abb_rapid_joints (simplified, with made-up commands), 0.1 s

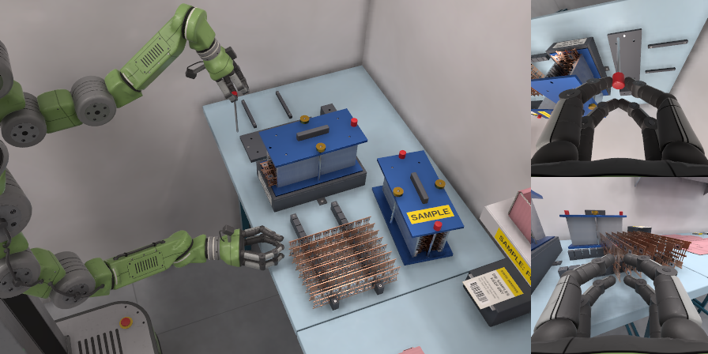R joints -19 -11 27 54 53 50 16, 623 -175 48, 94 -33 0, -33 -94 3, 11, tips 19 -13 146, 18 13 146, -18 14 146, -18 -14 146. L joints 4 9 67 49 142 126 35, 654 211 250, 41 -7 -91, 17 99 0, 12, tips 18 12 146, 18 -16 146, -18 -6 146, -18 4 146. Torso joints 780. Base. Camera 354 -950 1278, 20 62 -76, 94 -33 -3
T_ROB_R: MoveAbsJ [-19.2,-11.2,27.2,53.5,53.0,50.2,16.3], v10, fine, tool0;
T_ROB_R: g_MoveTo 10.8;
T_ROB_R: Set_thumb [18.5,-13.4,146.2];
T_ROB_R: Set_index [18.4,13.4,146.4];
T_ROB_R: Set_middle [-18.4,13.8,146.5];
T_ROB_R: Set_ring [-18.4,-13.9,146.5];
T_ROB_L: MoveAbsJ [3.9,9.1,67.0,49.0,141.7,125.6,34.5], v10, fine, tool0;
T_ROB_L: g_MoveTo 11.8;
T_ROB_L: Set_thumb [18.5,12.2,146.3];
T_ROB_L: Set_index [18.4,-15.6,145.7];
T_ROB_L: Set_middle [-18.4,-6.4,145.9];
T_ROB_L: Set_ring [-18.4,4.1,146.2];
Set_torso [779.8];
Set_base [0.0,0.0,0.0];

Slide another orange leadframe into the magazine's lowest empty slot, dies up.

T_ROB_R: MoveAbsJ [-18.8,-10.6,26.7,53.2,52.7,50.3,17.7], v60, fine, tool0;
T_ROB_R: g_MoveTo 11.0;
T_ROB_R: Set_thumb [18.5,-12.8,145.6];
T_ROB_R: Set_index [18.4,12.9,145.8];
T_ROB_R: Set_middle [-18.4,13.9,146.1];
T_ROB_R: Set_ring [-18.4,-14.0,146.4];
T_ROB_L: MoveAbsJ [3.9,9.0,67.1,49.0,141.6,125.7,34.5], v10, fine, tool0;
T_ROB_L: g_MoveTo 0.0;
T_ROB_L: Set_thumb [18.3,-0.8,140.3];
T_ROB_L: Set_index [16.4,2.4,137.7];
T_ROB_L: Set_middle [-18.4,12.0,136.5];
T_ROB_L: Set_ring [-18.4,-15.2,135.6];
Set_base [0.1,0.0,0.0];
